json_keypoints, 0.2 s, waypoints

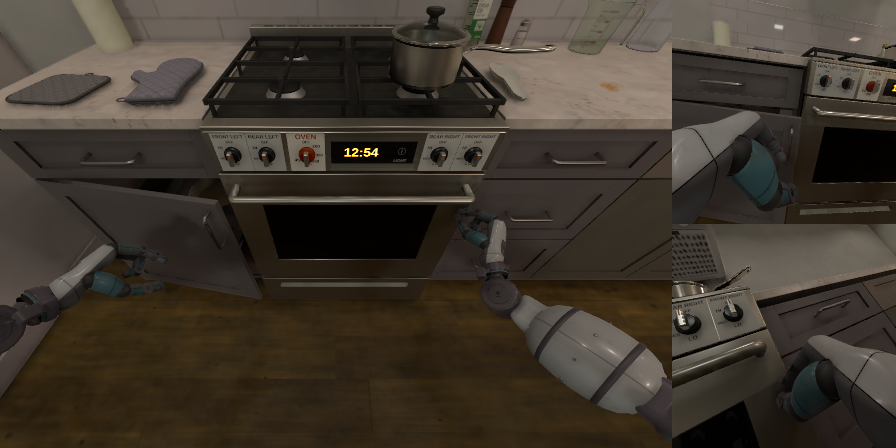R 789 -373 646, 86 44 -24, 50 -69 53, 0, tips 21 52 151, 27 67 155, 9 55 85. L 576 417 685, 30 -61 -73, -95 -19 -23, 23, tips 21 -28 153, 22 -88 155, 9 -54 93. Base. Head 0 49. Camera 259 0 1215, 66 0 -75, 0 -100 0
{"right": {"points": [685.2, -426.2, 674.7, 783.8, -365.9, 641.0, 793.8, -379.7, 651.5], "thumb": [21.3, 51.9, 151.0], "index": [26.8, 67.4, 154.6], "middle": [8.6, 54.9, 85.0]}, "left": {"points": [540.5, 490.6, 772.8, 555.8, 413.1, 680.0, 596.9, 421.3, 689.9], "thumb": [21.3, -27.7, 153.4], "index": [22.3, -88.4, 154.9], "middle": [8.9, -54.0, 92.7]}, "base": [0.0, 0.0, 0.000], "head": [0.000, 0.849]}

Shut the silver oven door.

{"right": {"points": [699.6, -423.2, 678.2, 799.0, -365.3, 642.6, 808.8, -379.1, 653.3], "thumb": [21.3, 44.9, 152.0], "index": [25.8, 69.4, 155.6], "middle": [8.6, 53.9, 93.0]}, "left": {"points": [540.4, 490.7, 772.9, 555.8, 413.1, 680.2, 596.7, 421.3, 690.0], "thumb": [21.8, -27.5, 153.5], "index": [22.2, -88.2, 154.9], "middle": [8.9, -54.0, 92.8]}, "base": [-0.2, 0.0, -0.001]}
